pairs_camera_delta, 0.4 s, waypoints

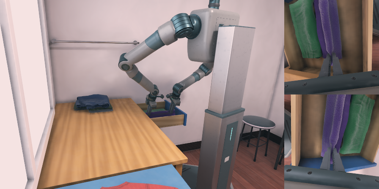R 259 154 1709, -14 79 60, -30 -61 74, 9. L 55 169 1640, -15 79 60, 30 61 -73, 8. Base. Camera 1335, 3 -96 -28

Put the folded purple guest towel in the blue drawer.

R: position x=+12 y=+42 z=-23 rotation rx=-1.8 ry=+0.1 rz=-0.6 grip=-3 | L: position x=+11 y=+42 z=-24 rotation rx=-2.3 ry=+0.5 rz=-0.6 grip=-3 | base forward=+0 left=+0 turn_left=+0.0
